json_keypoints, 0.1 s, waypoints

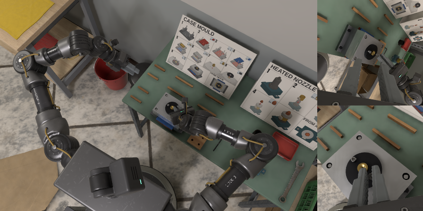R 506 -1 144, 43 51 -74, 77 -64 0, 8. L 520 238 277, 19 -68 -71, 19 -68 70, 28. Base. Camera 82 -179 1347, 30 20 -93, 51 -86 -2
{"right": {"points": [453.8, -62.2, 232.8, 494.7, 8.1, 143.4, 516.4, -10.2, 143.6]}, "left": {"points": [497.9, 319.3, 362.1, 524.7, 221.4, 293.8, 515.7, 254.1, 260.0]}, "base": [0.0, 0.0, 0.000]}

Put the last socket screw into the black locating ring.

{"right": {"points": [453.1, -62.4, 224.7, 497.2, 5.4, 135.4, 512.7, -7.6, 135.5]}, "left": {"points": [498.3, 319.8, 361.6, 524.5, 221.2, 294.0, 515.8, 253.8, 260.0]}, "base": [0.0, 0.0, -0.001]}
